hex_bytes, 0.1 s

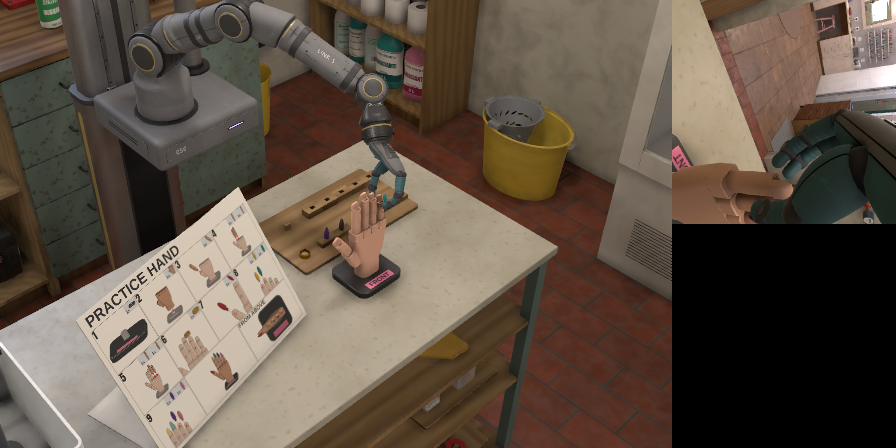R 89 1066 1379, -33 87 -36, 70 -3 -72, 31, tips 13 18 104, 17 61 105, 3 62 105. Base. Camera 1251, 0 63 77, 100 0 0

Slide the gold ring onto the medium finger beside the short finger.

77A7D075B80384D80190F800800800800800800800800800800800800
